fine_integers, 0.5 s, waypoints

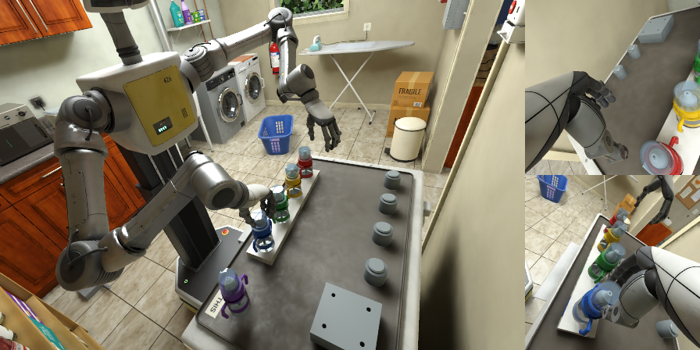R 539 -139 159, 0 0 -100, 14 99 0, 39, tips 14 25 133, 24 80 136, 7 79 136, -11 72 131. L 596 224 206, 0 0 -100, -88 48 0, 79, tips 11 -4 134, 25 -98 135, 7 -99 135, -12 -99 132. Base. Camera 853 -501 658, -48 64 -60, 86 49 -16
53941,-13939,15883,-2280,-31307,-65,3850,1442,2499,13346,2447,8025,13558,667,7913,13577,-1126,7176,13103,59559,22397,20593,16041,-27004,1,7880,1093,-356,13350,2530,-9849,13529,677,-9862,13540,-1181,-9906,13176,0,0,0

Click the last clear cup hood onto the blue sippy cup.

53896,-13919,15985,-2168,-31318,-119,2353,1939,6776,11546,2202,5183,12741,650,6281,13062,-1129,7169,13106,59444,22407,20690,16051,-27011,15,7917,1101,-323,13349,2528,-9911,13524,677,-9880,13541,-1182,-9924,13175,-1,1,-1
